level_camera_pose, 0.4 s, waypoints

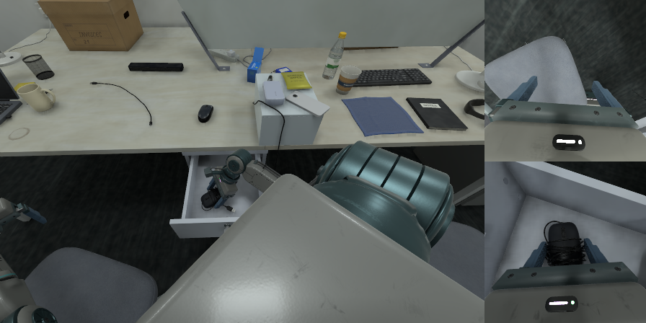R -110 702 388, -48 86 -16, -42 -7 91, 73. L -654 595 205, 0 100 0, 68 0 73, 110. Camera 1324, 0 78 63, 100 0 0
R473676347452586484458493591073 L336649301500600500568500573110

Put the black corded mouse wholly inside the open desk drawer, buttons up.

R473676347452586484458493591104
